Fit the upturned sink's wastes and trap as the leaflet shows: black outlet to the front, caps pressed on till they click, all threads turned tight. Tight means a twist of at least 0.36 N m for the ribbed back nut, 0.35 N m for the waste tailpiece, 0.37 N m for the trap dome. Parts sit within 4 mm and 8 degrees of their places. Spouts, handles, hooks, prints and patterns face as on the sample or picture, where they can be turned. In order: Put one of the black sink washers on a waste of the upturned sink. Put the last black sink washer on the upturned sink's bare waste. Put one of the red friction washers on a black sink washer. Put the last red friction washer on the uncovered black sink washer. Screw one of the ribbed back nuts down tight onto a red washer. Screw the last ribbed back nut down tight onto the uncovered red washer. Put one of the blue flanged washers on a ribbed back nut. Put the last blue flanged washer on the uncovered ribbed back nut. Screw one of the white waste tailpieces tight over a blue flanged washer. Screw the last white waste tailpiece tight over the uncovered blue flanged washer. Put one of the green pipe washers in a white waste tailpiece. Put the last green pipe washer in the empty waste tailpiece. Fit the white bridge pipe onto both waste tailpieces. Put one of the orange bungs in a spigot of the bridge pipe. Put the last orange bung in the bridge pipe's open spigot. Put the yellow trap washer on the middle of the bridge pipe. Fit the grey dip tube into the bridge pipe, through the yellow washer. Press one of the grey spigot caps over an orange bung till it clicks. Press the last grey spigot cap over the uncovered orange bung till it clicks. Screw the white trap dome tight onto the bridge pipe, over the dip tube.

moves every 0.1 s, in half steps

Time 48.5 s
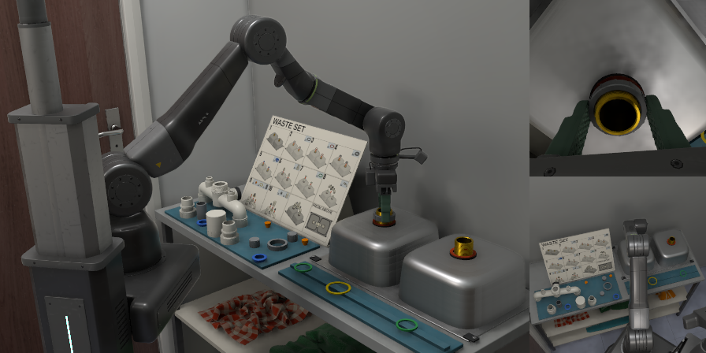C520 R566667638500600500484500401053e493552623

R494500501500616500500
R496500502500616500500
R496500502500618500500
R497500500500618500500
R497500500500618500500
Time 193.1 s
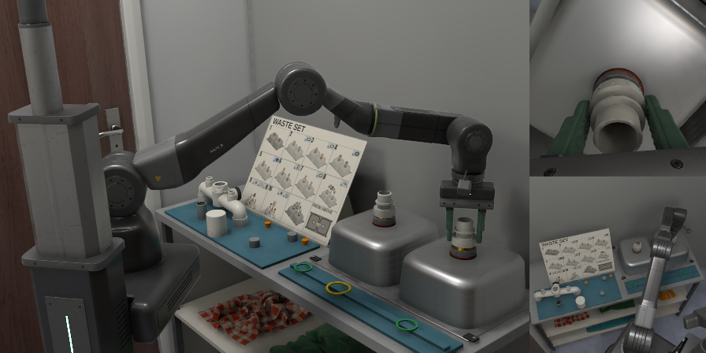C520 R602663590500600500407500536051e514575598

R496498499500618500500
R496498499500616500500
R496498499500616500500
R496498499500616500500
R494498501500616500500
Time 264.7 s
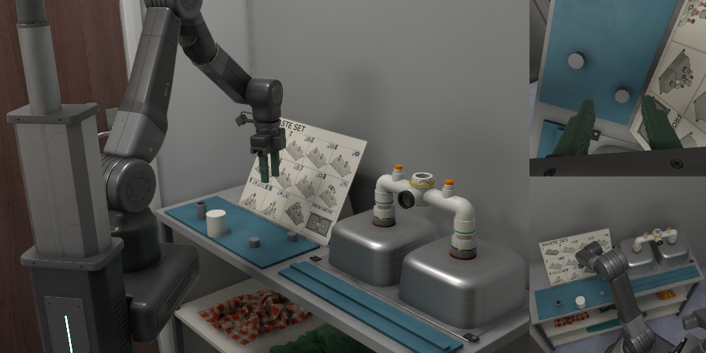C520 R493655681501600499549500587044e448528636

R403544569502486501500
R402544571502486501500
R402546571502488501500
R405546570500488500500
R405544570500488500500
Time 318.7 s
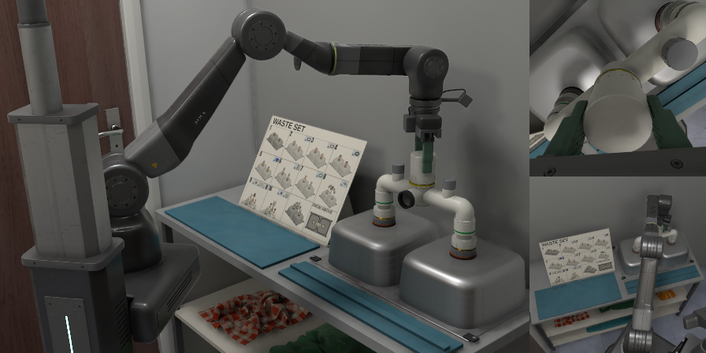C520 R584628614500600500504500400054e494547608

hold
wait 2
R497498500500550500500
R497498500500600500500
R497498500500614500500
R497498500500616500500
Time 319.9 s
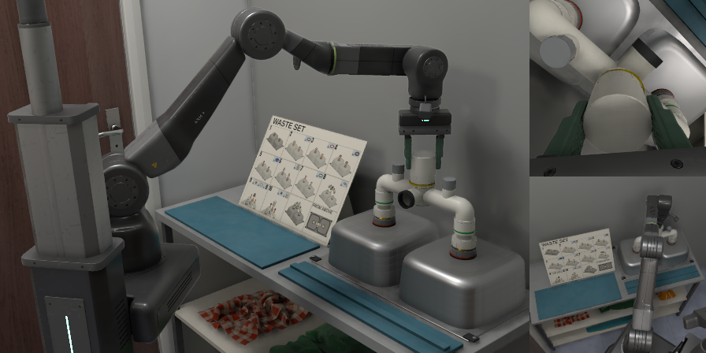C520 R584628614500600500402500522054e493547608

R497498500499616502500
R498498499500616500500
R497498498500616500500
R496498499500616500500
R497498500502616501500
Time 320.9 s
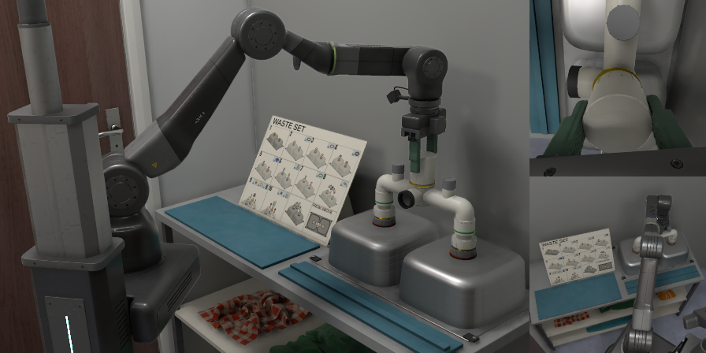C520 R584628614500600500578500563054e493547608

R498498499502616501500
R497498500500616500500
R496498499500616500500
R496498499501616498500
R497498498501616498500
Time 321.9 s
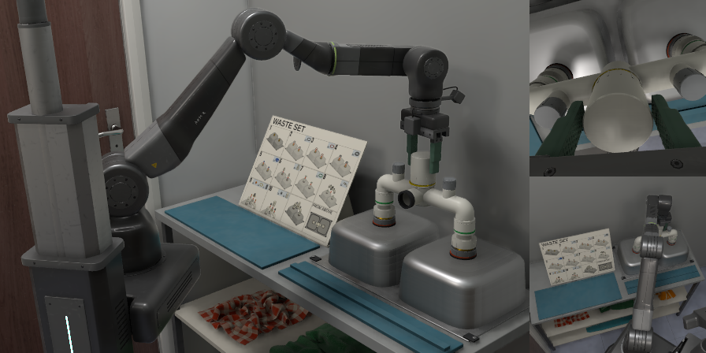C520 R584628614500600500548500412063e494547608

R498498499500492500500
R498498499500450500500
R498498499500406500500
R497498500500386500500
R497500500501384498500
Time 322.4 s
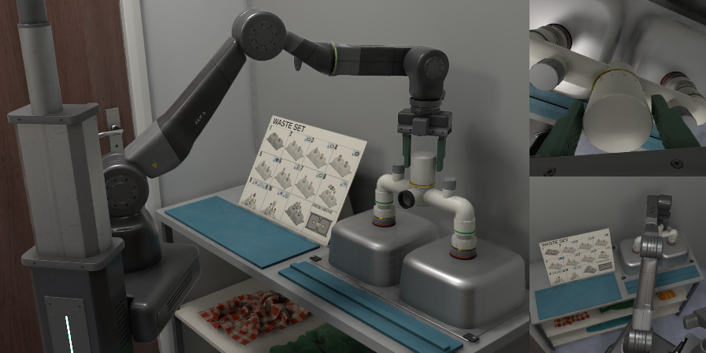C520 R584628614500600500594500465063e494548608

R497500500501384498500
R497498498500384500500
R498498499500384500500
R497498500500384500500
R497498500500384500500
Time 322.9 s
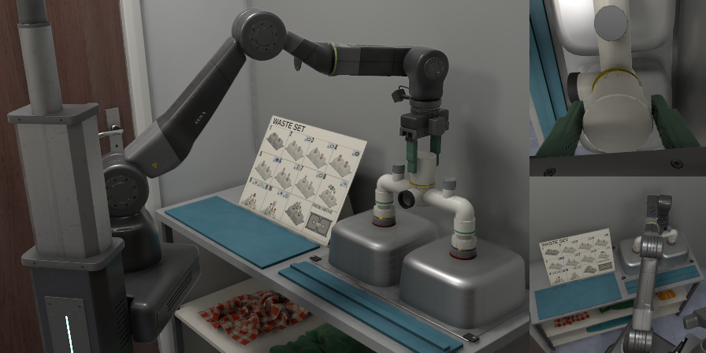C520 R584628614500600500573500569063e494547608

R497498500500384500500
R498498499500384500500
R498498499501384498500
R496498499501384498500
R496498499500384500500
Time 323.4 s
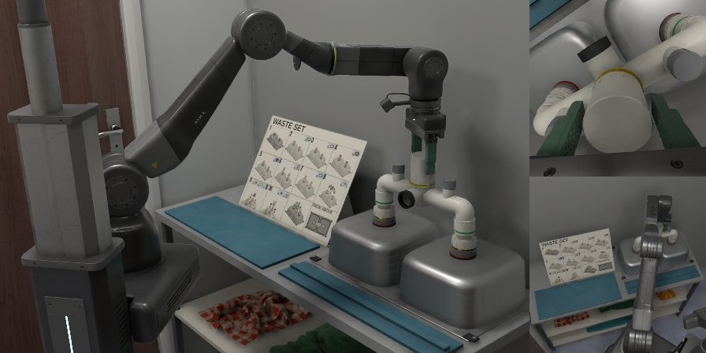C520 R584628614500600501470499595063e494547608

R497498500498384499500
R498498499498382499500
R498498499500382500500
R498498499500384500500
R497498500500384500500
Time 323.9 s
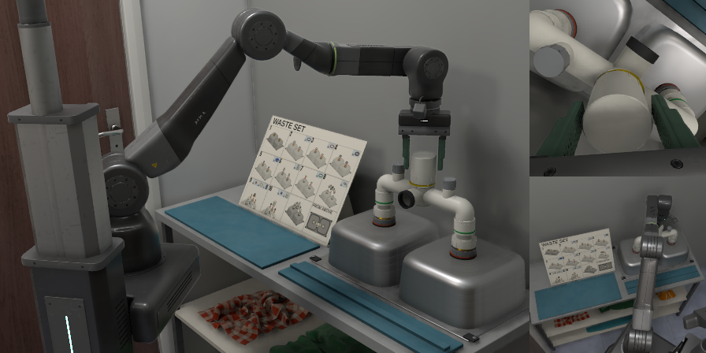C520 R584628614500600500401500514063e494547608

R497498500500384500500
R498500499500384500500
R498500499500384500500
R496498499500384500500
R496498499501384498500
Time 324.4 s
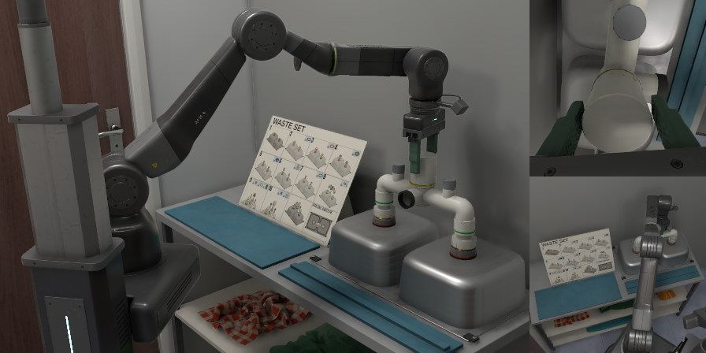C520 R584628614500600500444500417063e494547608

R498498499501384498500
R498498499500392500478
R498498499500434500500
R497498500500478500500
hold
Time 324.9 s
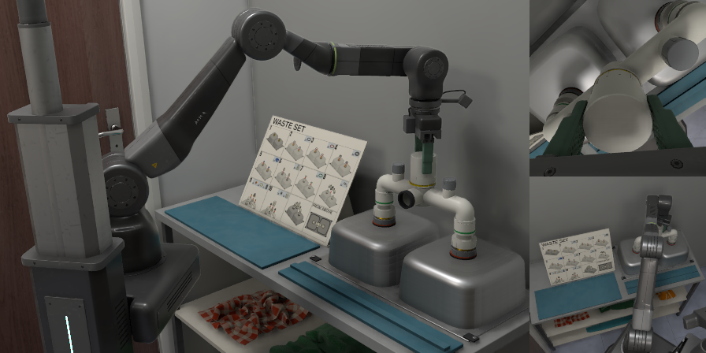C520 R584628614500600500504500400055e494547608

hold
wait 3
R498498499500550500500
R498498499500600500500
R497498500500614500500
R497498500500616500500
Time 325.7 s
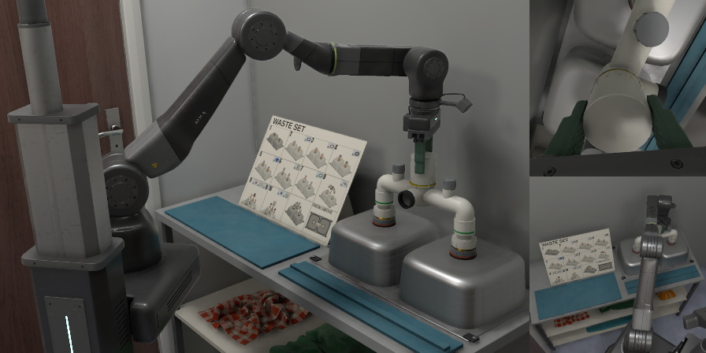C520 R584628614500600500447500415055e494547608

R497498500500616500500
R497498500500616500500
R496498499500616500500
R496498499500616500500
R498498499499616502500
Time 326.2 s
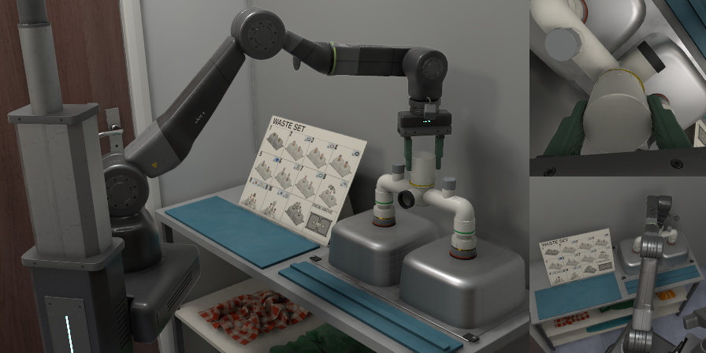C520 R584628614501600501401501511055e493547608

R498498499499618502500
R497498500500618500500
R496498499500616500500
R497498500500616500500
R497498500500616500500
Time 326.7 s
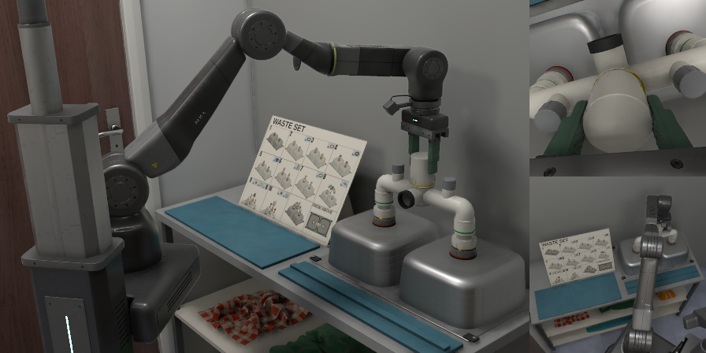C520 R584629614500600500466500594055e494547608

R497498500500616500500
R497498500500618500500
R497498500502618501500
R497498500502618501500
R496498499500618500500
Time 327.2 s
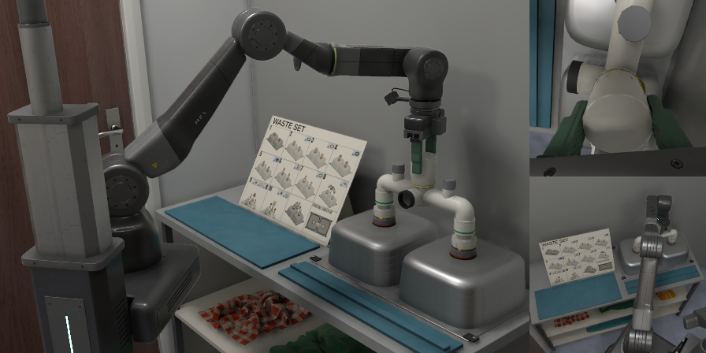C520 R584629614500600500570500572055e494547608

R496498499500618500500
R496498499500618500500
R497498500500618500500
R497498500500618500500
R497498500500620500500
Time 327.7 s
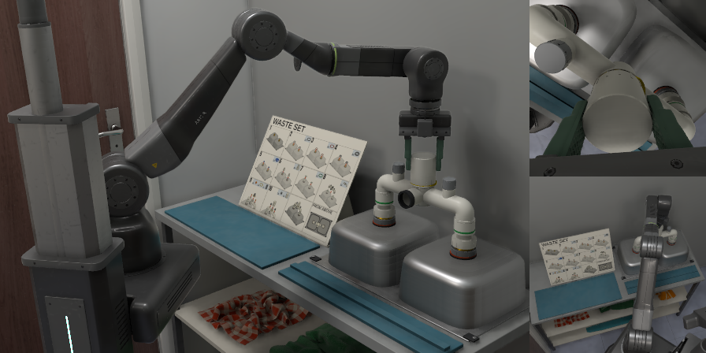C520 R584629614500600500595500470055e494548608

R496498499501620498500
R496496499501612498510
R496498499502574501508
hold
R497500500
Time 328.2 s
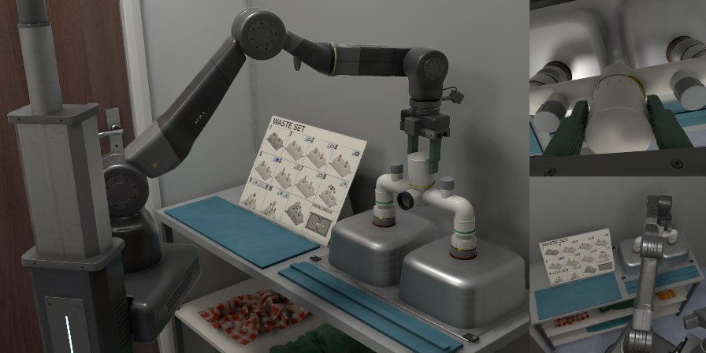C520 R584628614500600500551500414064e494547608

hold
hold
R498498499500496500500
R498498499500464500500
R498498499498430499500
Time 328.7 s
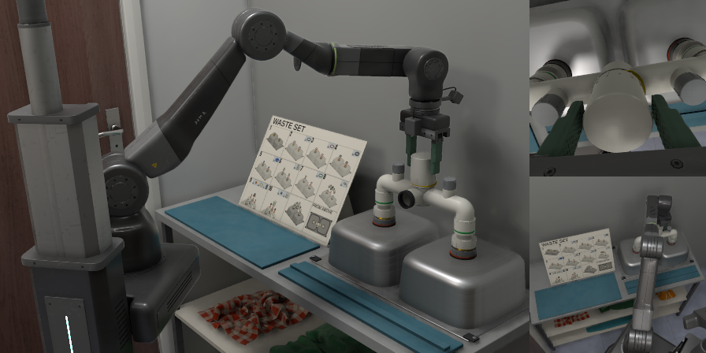C520 R584629614500600500559500419064e494547608

R498498499498414499500
R497498500500412500500
R497498500500412500500
R498498499500410500500
R498498499500410500500
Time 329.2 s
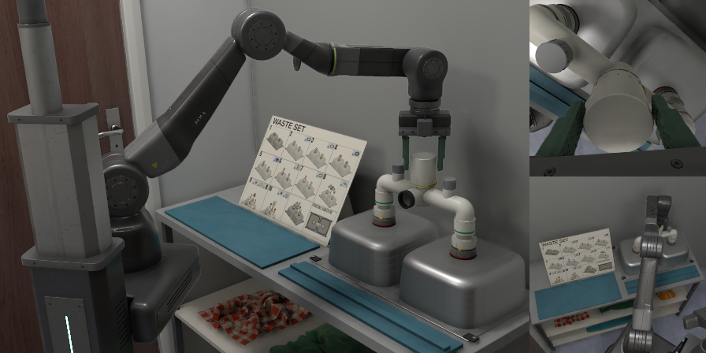C520 R584629614500600500600500490064e494547608

R497498500500418500478
R497498500500450500500
hold
hold
hold
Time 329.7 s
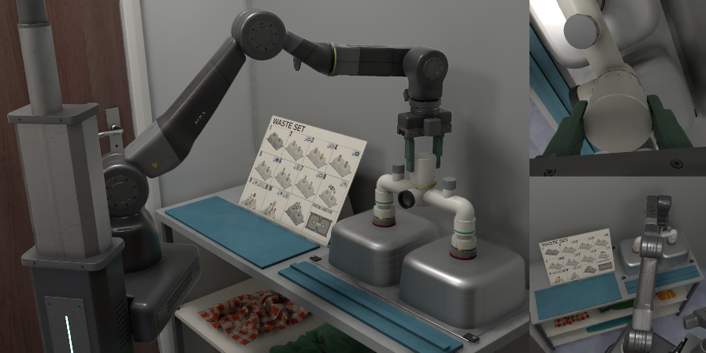C520 R584629614500600500596500529055e494547608

hold
R498498499500504500500
R498498499500520500500
R496498499500540500500
R496498499500554500500
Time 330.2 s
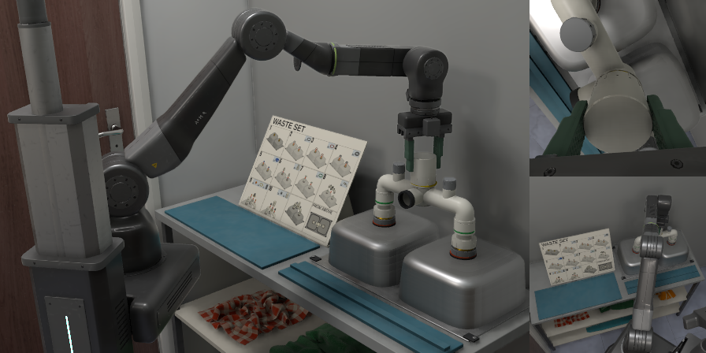C520 R584629614500600500598500519056e494547608

R497498498500560500500
R497498498500558500500
R497498498502552501500
R497498498502536501500
hold
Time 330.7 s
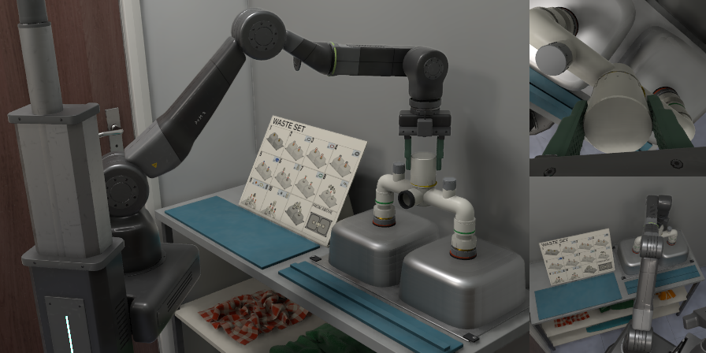C520 R584628614500600501598500478056e494547608

hold
hold
R496498499499508502512
hold
hold
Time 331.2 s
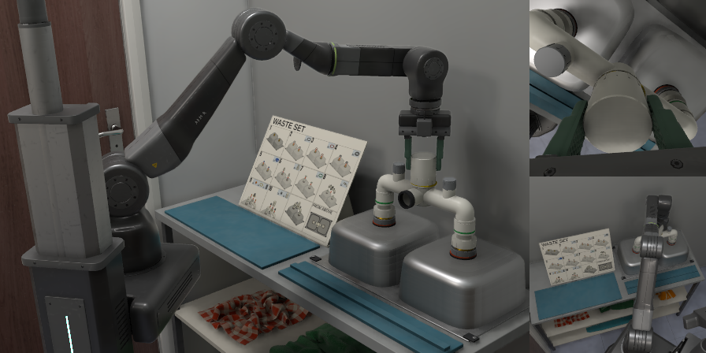C520 R584628614500600500597500476056e494547608

hold
hold
R498500499
R498496499
R498478499
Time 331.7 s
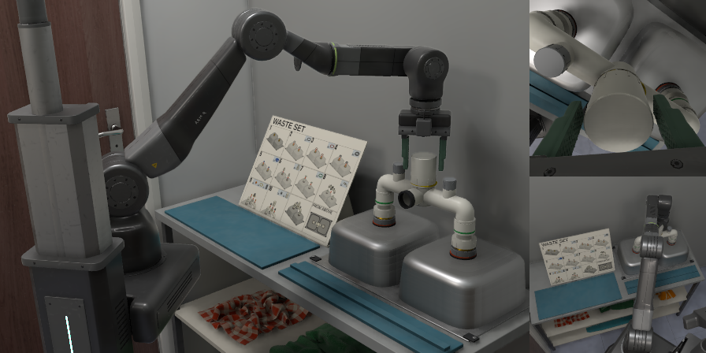C520 R584628614500600500596500473067e494547608

R497458500
R496442499
R492432497
R479432484
R459442471
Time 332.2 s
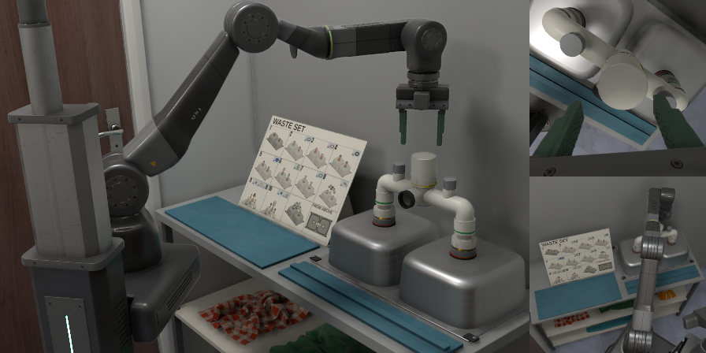C520 R581612611500600500596500473067e490543607

R442464457
R436486452
R444496459
R458498470
R475500483
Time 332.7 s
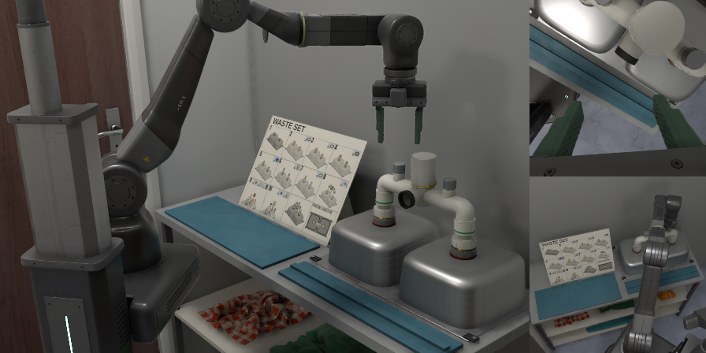C520 R567609601500600500596500473067e477531600

hold
hold
hold
hold
hold
